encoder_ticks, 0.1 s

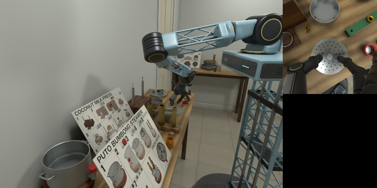R joints -6 96 -54 129 143 65 0, 372 -400 70, 22 -29 -93, -78 -63 1, 44, tips 0 -35 175, 30 124 157, 0 33 178, -30 125 157. Torso joints 767. Base. Camera 580 897 605, 4 -94 -34, -100 -4 -1
1980,3140,1439,3516,3674,2783,2050,44,0,-35,175,30,124,157,0,33,178,-30,125,157,767,0,0,2048

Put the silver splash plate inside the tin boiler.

1980,3164,1456,3495,3699,2776,2052,45,0,-35,175,30,124,157,0,33,178,-30,124,158,767,0,0,2048
